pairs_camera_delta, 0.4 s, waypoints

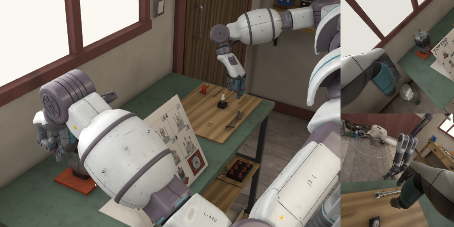R 279 -95 1923, 2 82 57, 41 51 -76, 31, tips 22 21 154, 22 90 155, 9 55 93. L -265 103 1054, -3 86 51, 67 40 -63, 0, tips 29 -55 100, 26 -61 154, 8 -55 93. Base. Camera 1038, 3 -86 -51

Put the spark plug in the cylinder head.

R: position x=-5 y=-6 z=+20 rotation rx=-2.6 ry=+14.6 rz=+11.4 grip=-17 thumb thumb_x=+0 thumb_y=+11 thumb_z=+0 index index_x=+2 index_y=-10 index_z=+0 middle middle_x=+0 middle_y=+0 middle_z=-1 | L: position x=-1 y=+0 z=-1 rotation rx=+0.2 ry=+0.0 rz=+0.0 thumb thumb_x=+1 thumb_y=+0 thumb_z=+0 index index_x=+0 index_y=+1 index_z=+0 middle middle_x=+0 middle_y=+0 middle_z=+1 | base forward=+0 left=+0 turn_left=-0.1
